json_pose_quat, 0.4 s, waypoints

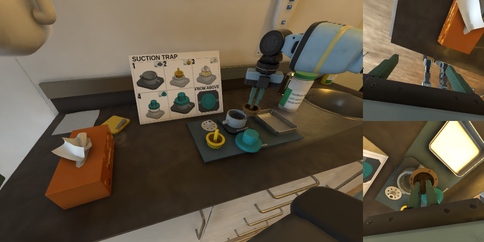R 527 -492 1028, 0 1 -100, -70 -72 -1, 12. L 418 253 1102, 0 0 -100, 0 -100 0, 110. Base. Camera 199 -34 1308, 72 -31 -62, -40 -92 0
{"right": {"position": [0.527, -0.492, 1.028], "rotation": [0.004, -0.927, 0.376, -0.001], "gripper": 0.012}, "left": {"position": [0.418, 0.253, 1.102], "rotation": [0.000, 1.000, 0.000, 0.000], "gripper": 0.110}, "base": [0.000, 0.000, 0.000]}

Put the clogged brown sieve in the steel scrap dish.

{"right": {"position": [0.485, -0.588, 1.011], "rotation": [0.003, -0.926, 0.376, -0.001], "gripper": 0.006}}
